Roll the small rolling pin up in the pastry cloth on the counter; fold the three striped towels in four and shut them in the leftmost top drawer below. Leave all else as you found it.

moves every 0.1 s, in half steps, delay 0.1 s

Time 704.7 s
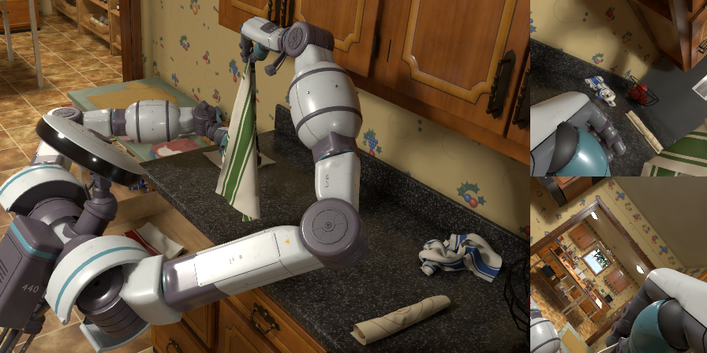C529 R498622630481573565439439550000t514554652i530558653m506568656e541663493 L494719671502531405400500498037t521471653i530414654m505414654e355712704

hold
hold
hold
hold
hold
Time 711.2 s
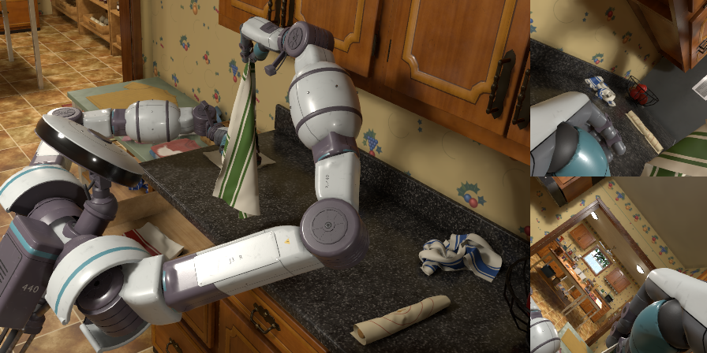C529 R498622630481573565439439550000t514554652i530558653m506568656e541663493 L494719671502531405400500498037t521471653i530414654m505414654e355712704

hold
hold
hold
hold
hold
hold
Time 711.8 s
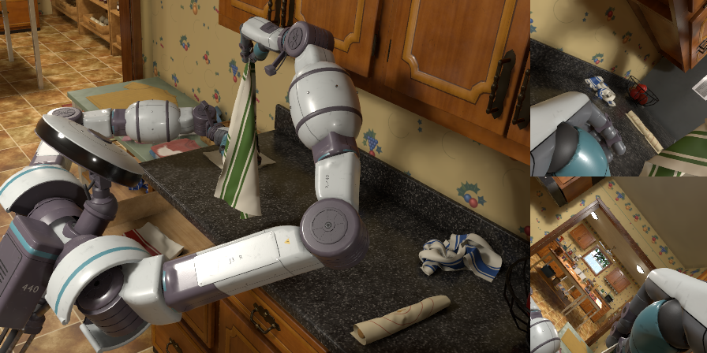C529 R498622630481573565439439550000t514554652i530558653m506568656e541663493 L494719671502531405400500498037t521471653i530414654m505414654e355712704

hold
hold
hold
hold
hold
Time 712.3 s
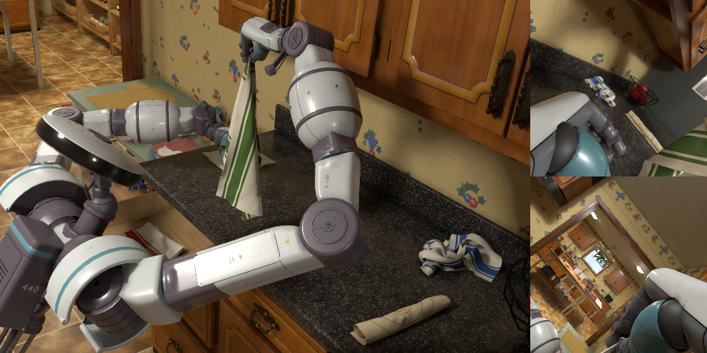C529 R498622630481573565439439550000t514554652i530558653m506568656e541663493 L494719671502531405400500498037t521471653i530414654m505414654e355712704

hold
hold
hold
hold
hold
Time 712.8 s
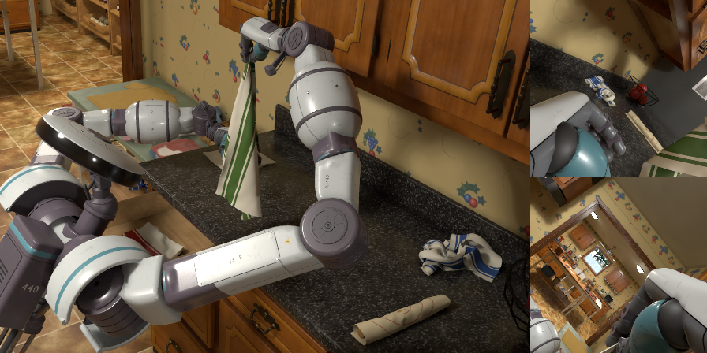C529 R498622630481573565439439550000t514554652i530558653m506568656e541663493 L494719671502531405400500498037t521471653i530414654m505414654e355712704

hold
hold
hold
hold
hold
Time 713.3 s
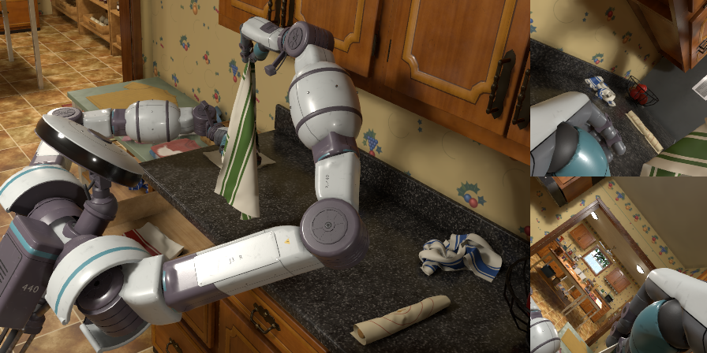C529 R498622630481573565439439550000t514554652i530558653m506568656e541663493 L494719671502531405400500498037t521471653i530414654m505414654e355712704

hold
hold
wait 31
L493498490498496499500
L485496479497490500500e466508495
L479494472497486500500
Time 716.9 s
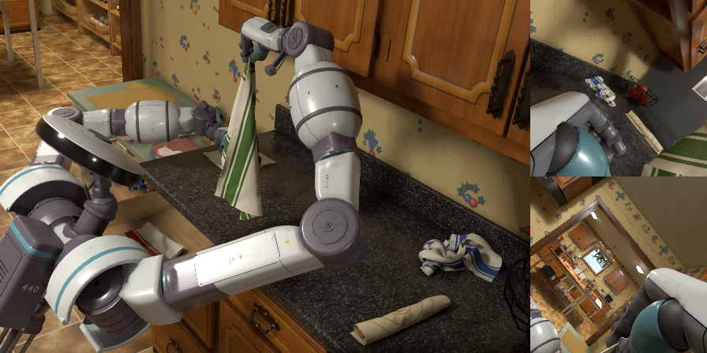C529 R498622630481573565439439550000t514554652i530558653m506568656e541663493 L493719670503530405400500497037t521471653i530414654m505414654e354712704

L474494468498484499500
L472492464497484498500
L471492461497482498500
L471492459496482499500
L469492457496480499500
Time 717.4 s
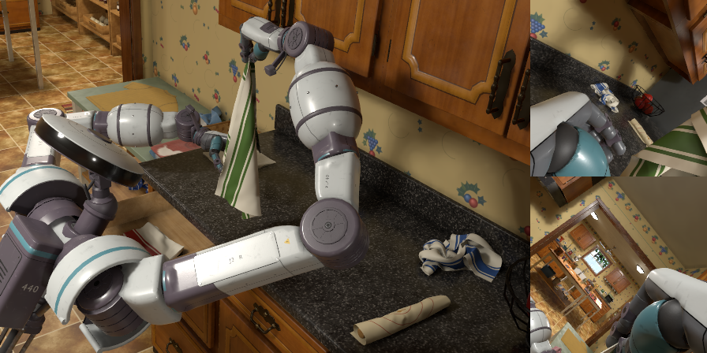C529 R498622630480573565439439550000t514554652i530558653m506568656e541663493 L488717662516528405401501483037t521471653i530414654m505414654e340712701

L469492457496480499500
L469490457497480498500
L471492459498482499500
L473494460497482500500
L473492463496482499500
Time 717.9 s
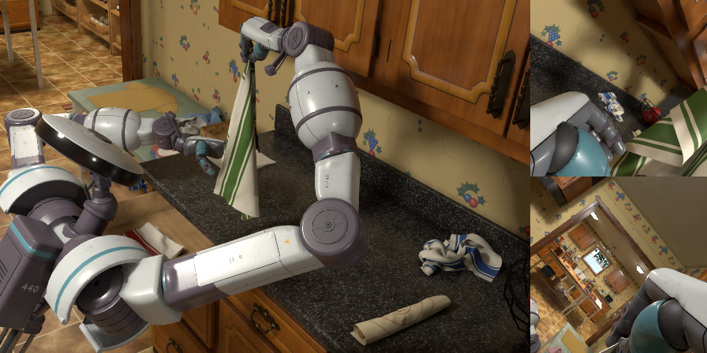C529 R498622630480573565439439550000t514554652i530558653m506568656e541663493 L481715651533525409406501466037t521471653i530414654m505414654e324711696

L475494464496484499500
L478494469498486499500
L482496474498490499500
L489498484498494499500
hold
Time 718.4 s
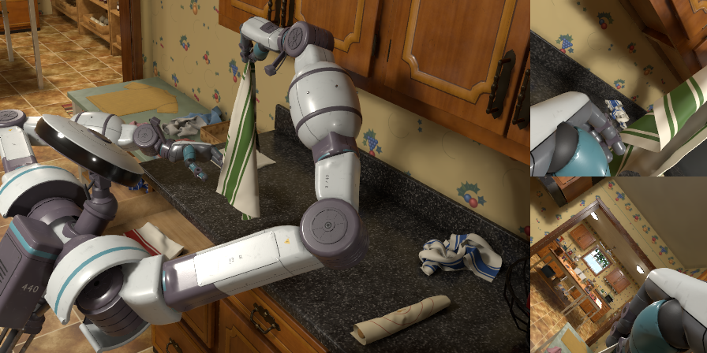C529 R498622630480573565439439550000t514554652i530558653m506568656e541663493 L475713642545522414411501454037t521471653i530414654m505414654e314711691

hold
hold
hold
hold
hold
hold
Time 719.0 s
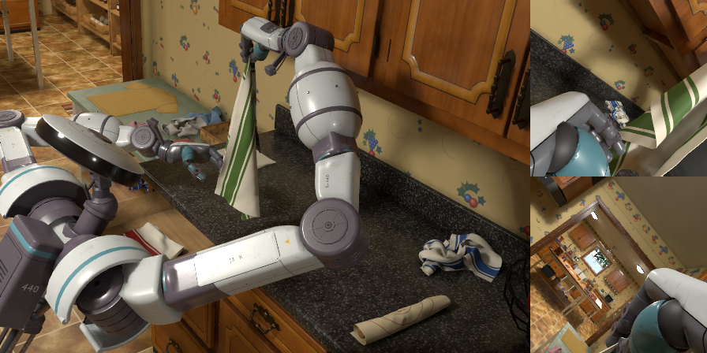C529 R498622630481573565439439550000t514554652i530558653m506568656e541663493 L475713642546522414412501453037t521471653i530414654m505414654e314711691

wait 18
R501500498499504502500
R504500498499506502500 L502500501
R505498496500508500500 L502500501500498500500
R505498496500508500500 L503500502
R505500496500508500500
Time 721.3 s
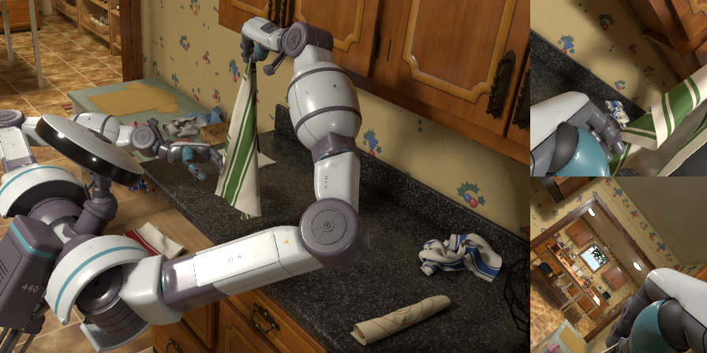C529 R498622630483573566441439553000t514554652i530558653m506568656e541662491 L475713642547522414412501452037t521471653i530414654m505414654e314711691

R505500496502510501500 L503500502
R508500496502510501500 L503500502
R506498495500510500500 L503500502500498500500
R506500495500510500500 L503500502
R506500495499512502500 L503500502
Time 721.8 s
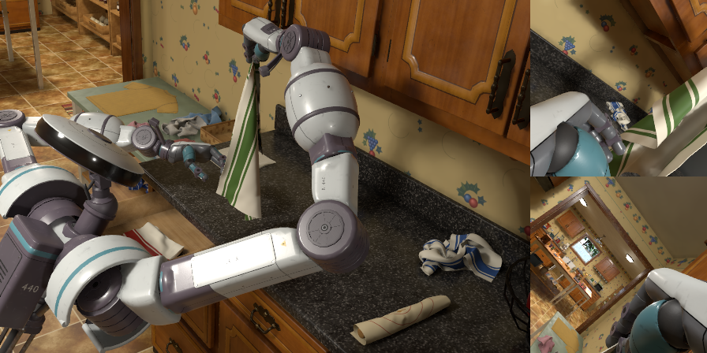C529 R500622629488573567446438557000t514554652i530558654m506568656e539660487 L476713643547522415412500452037t521471653i530414654m505414654e314711691

R508500496499512502500 L503500502500498500500
R509498494500512500500 L504500501
R509500494500514500500 L503500502
R509500494500514500500 L505500504
R506500495500512500500 L505500504500498500500
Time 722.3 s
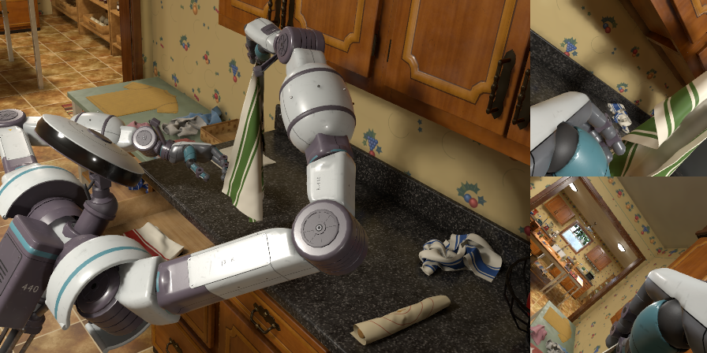C529 R503622627494573568453438563000t514554652i530559654m506568656e537656481 L477713643548522415413501451037t521471653i530414654m505414654e315711692

R508498496500512500500 L503500502
R509498494500514500500 L503500502
R509500494500514500500 L503500502502498501500
R508500493500514500500 L503500502
R508498496500514500500 L503498502500498500500
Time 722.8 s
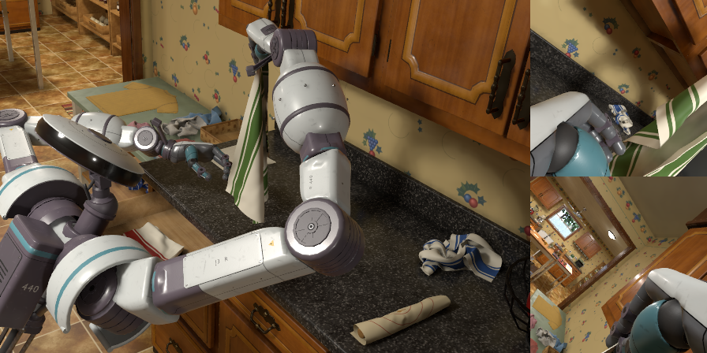C529 R505622626502573568460438568000t514554652i530559654m506568656e533653475 L478713644549522416414501450037t521471653i530414654m505414654e316710692

R508500496500514500500 L505500504
R508500496500512500500 L505500504
R509500494500512500500 L503502502499498502500
R509500494499512502500 L503500502
R506498495500512500500 L503500502500498500500
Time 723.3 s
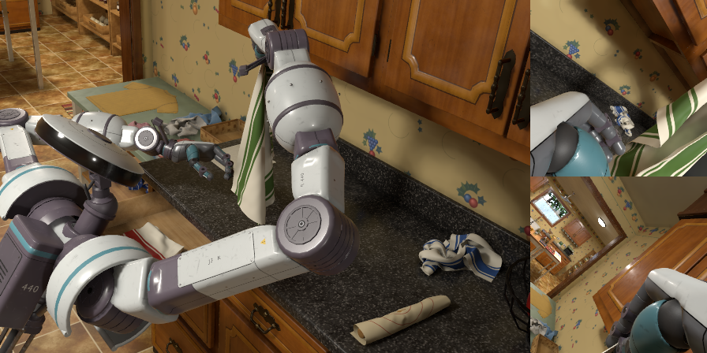C529 R508622625509574567468438572000t514554652i530559654m506568656e530649470 L479713645550522416414500448037t521471653i530414654m505414654e316710692

R505500496500512500500 L503498502
R505500496500510500500 L503500502
R507500498500510500500 L503500502500498500500
R507498498500510500500 L503500502
R507500498500510500500 L502500501
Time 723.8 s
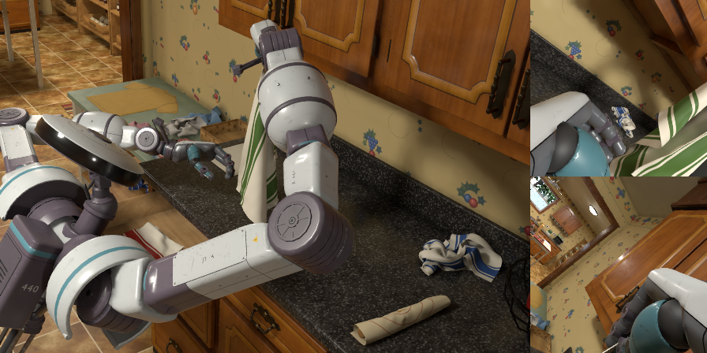C529 R510622624515574566475438575000t514555652i530559654m506568656e526645467 L480713645551522417415500447037t521471653i530414654m505414654e317710693

R505498496500508500500 L502500501
R504500498500508500500 L502500501
L502500501
R500500500
hold
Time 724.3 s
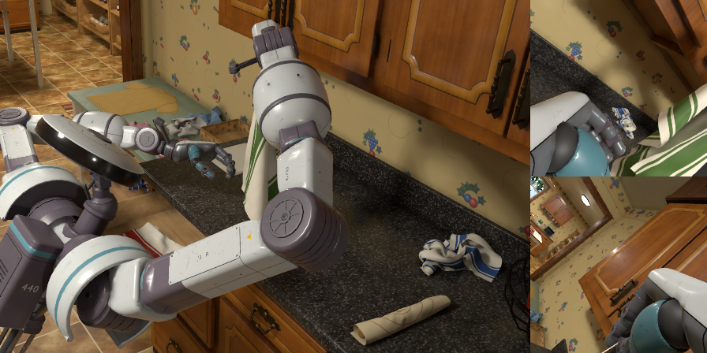C529 R511622623519574565481438576000t514555652i530559654m506568656e523642465 L480713646552522417415500447037t521471653i530414654m505414654e317710693

hold
hold
hold
hold
hold
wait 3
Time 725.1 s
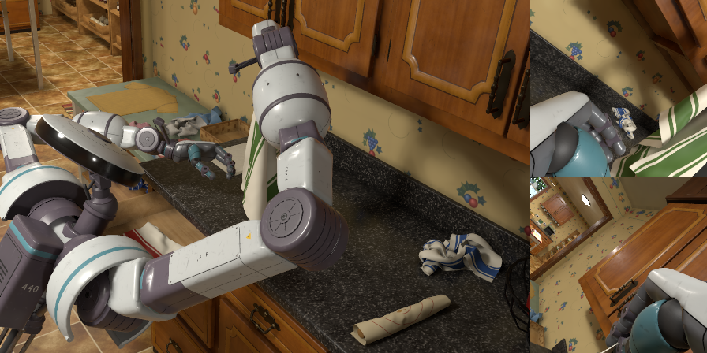C529 R511622623519574565481438576000t514555652i530559654m506568656e523642465 L480713646552522417415500447037t521471653i530414654m505414654e317710693

hold
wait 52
L510500500
L521498498500502500500
L530498497502506501500
L531500495502506501500
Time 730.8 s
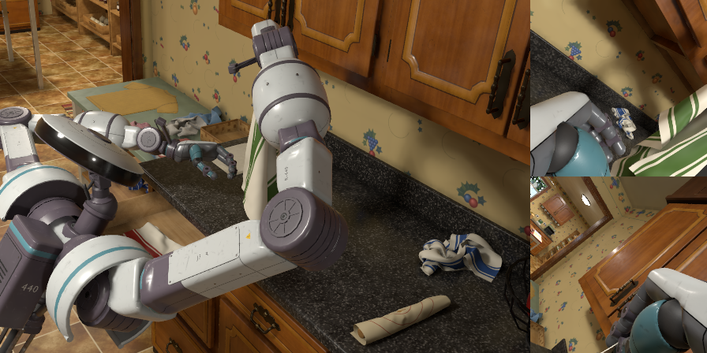C529 R511622623520574565481438576000t514555652i530559654m506568656e523642465 L482713645551522417415500448037t521471653i530414654m505414654e319709694

Re498500499 L532500494500506500500e540502517
L530498493501506498500e541502515
L528500489502508501500e539504514
Re505504504 L528498486502506501500e539498514
L524502481500506500500e536494512
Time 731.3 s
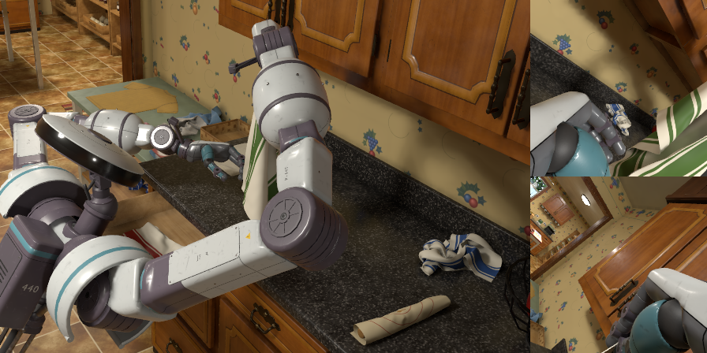C529 R511622623519574565481438576000t514555652i530559654m506568656e523642465 L490712643546523414412500453037t521471653i530414654m505414654e330709698

L522500477e530490510
L519502474e527488507
L515504474e524490505
L512508474e521486505
L511508476
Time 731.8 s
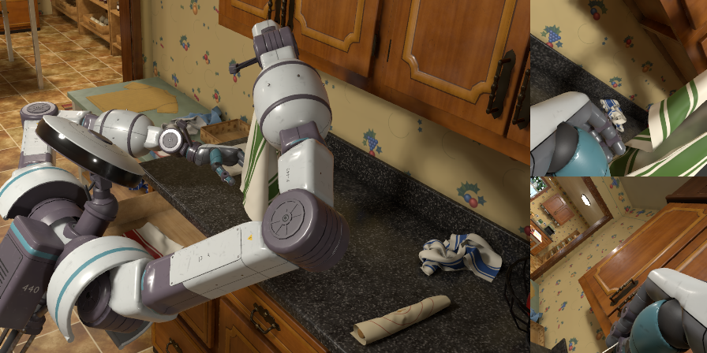C529 R511622623519574565481438576000t514555652i530559654m506568656e523643465 L495713638543523413410500456037t521471653i530414654m505414654e338707701

L509508477
L507508480
L503504490
hold
hold
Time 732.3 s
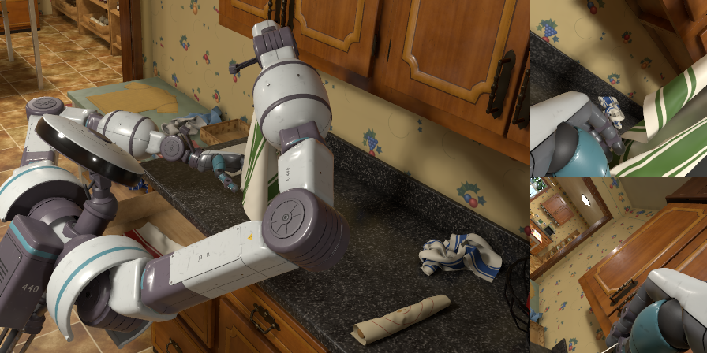C529 R512622623519574565481438576000t514555652i530559654m506568656e524643465 L497715632543523413410500455037t521471653i530414654m505414654e341703701

hold
hold
hold
hold
hold
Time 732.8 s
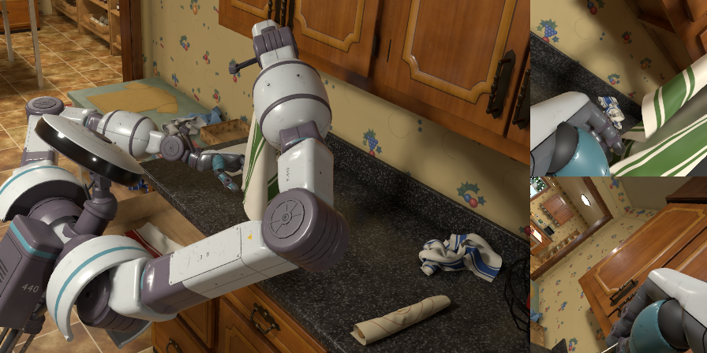C529 R511622623519574565481438576000t514555652i530559654m506568656e524643465 L497715632543523413410500455037t521471653i530414654m505414654e341703701

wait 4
Lt500497500i500503500m500502500
Lt500495500i500504500m500504500
Li500504500m500504500
Lt500496500i500505500m500504500
Lt500496500i500504500m500504500
Li500505500m500504500
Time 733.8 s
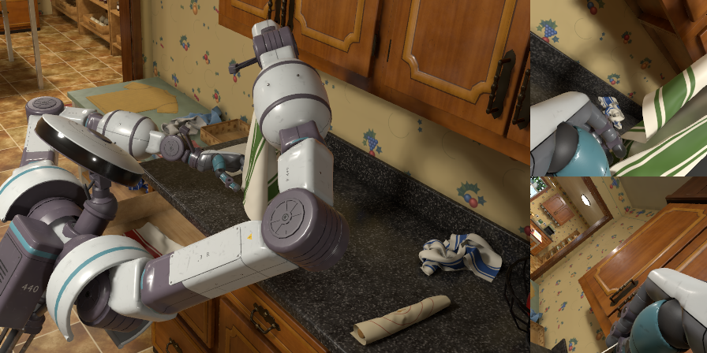C529 R511622623519574565481438576000t514555652i530559654m506568656e523643465 L497715632543523413410500455026t522465653i530420655m506419654e341703701

Lt500496500i500505500m500504500
Lt500496500i500505500m500504500
Lt500496500i500505500m500504500
Lt500496500i500505500m500504500
Lt500496500i500505500m500504500
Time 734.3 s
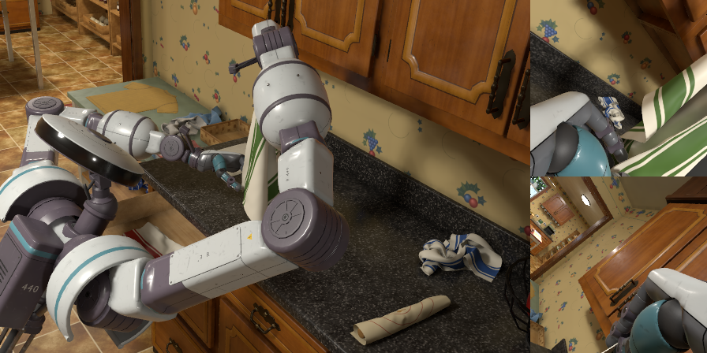C529 R511622623519574565481438576000t514555652i530559654m506568656e524643465 L497715632543523413410500455015t522460653i530426655m506424654e341703701

Lt499496500i500505500m500504500
Lt499496500i500505500m500505500
Lt500496500i500505500m500505500
Lt500496500m500505500
Lt500496500i500505499m500505500
